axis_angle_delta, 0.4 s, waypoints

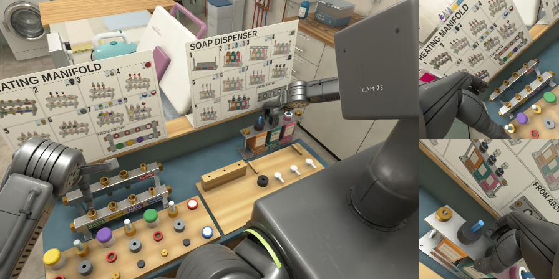R 576 -283 146, 0 0 -100, 100 0 0, 44, tips 13 10 105, 17 65 105, 3 68 105, -10 68 102, -23 70 92. L 402 349 331, 0 0 -100, -100 0 0, 81, tips 13 10 103, 18 -89 104, 3 -90 105, -11 -90 102, -24 -88 86. Base. Camera -13 275 794, 64 -33 -69, -45 -89 1

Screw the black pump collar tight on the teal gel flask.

right position: -1.3 -3.3 0.0; rotation: 0.96 -0.16 -0.21 0.2; gripper: 4.5; thumb: 0.0 0.0 0.0; index: 0.1 0.3 0.1; middle: 0.0 0.0 0.0; ring: 0.0 0.0 0.0; little: 0.0 0.0 0.0
left position: -0.2 0.0 0.1; rotation: 0.50 -0.86 -0.09 0.2
base: 0.0 0.0 0.1
